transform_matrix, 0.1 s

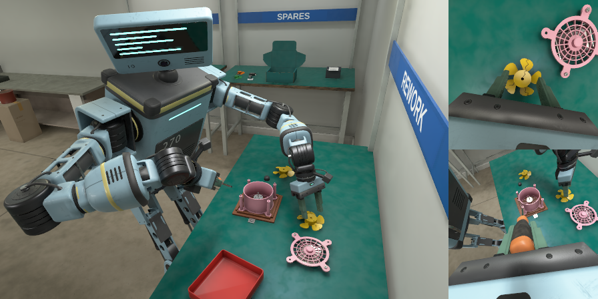R 394 -173 257, -6 74 -67, 100 9 0, 30. L 614 84 50, 31 -15 -94, -45 -89 0, 58. Base. Camera 853 -707 751, -53 69 -49, 81 58 -6
right matrix: -0.058 0.996 -0.064 0.394 0.670 0.087 0.737 -0.173 0.740 0.000 -0.673 0.257; gripper: 0.030
left matrix: 0.839 -0.448 0.309 0.614 -0.421 -0.894 -0.153 0.084 0.345 -0.002 -0.939 0.050; gripper: 0.058
base: 0.000 0.000 0.000

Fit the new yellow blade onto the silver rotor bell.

right matrix: -0.059 0.996 -0.064 0.393 0.670 0.087 0.737 -0.173 0.740 0.001 -0.673 0.258; gripper: 0.000
left matrix: 0.864 -0.397 0.310 0.601 -0.374 -0.918 -0.132 0.098 0.338 -0.002 -0.941 0.094
